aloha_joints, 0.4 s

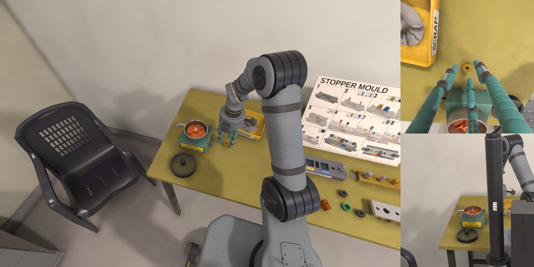R joints -9 -23 36 111 -10 39 -116, 516 212 880, 0 0 -100, -67 -74 0, 48. Torso joints 760. Base. Camera 11 190 1586, 58 18 -80, 29 -96 0
[-0.154, -0.403, 0.622, 1.931, -0.170, 0.681, -2.025, 0.37, 0.760, 0.000, 0.000, 0.000]

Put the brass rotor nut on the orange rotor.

[-0.152, -0.408, 0.673, 1.940, -0.151, 0.610, -2.004, 0.31, 0.760, 0.000, 0.000, 0.000]
